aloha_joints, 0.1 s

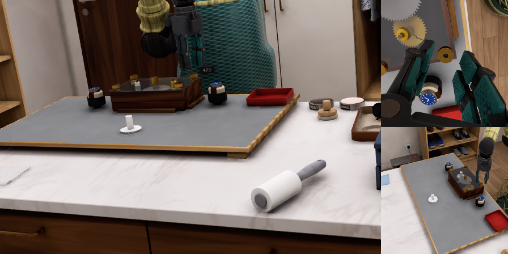R joints 158 -5 30 100 -8 -58 162, 653 74 153, 1 0 -100, -79 62 -1, 38. Torso joints 450. Camera 2530 616 540, -91 -28 -29, -25 96 -13
[2.758, -0.083, 0.524, 1.751, -0.147, -1.016, 2.832, 0.34, 0.450]

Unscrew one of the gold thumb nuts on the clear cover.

[2.755, -0.086, 0.522, 1.759, -0.146, -1.006, 2.831, 0.34, 0.450]
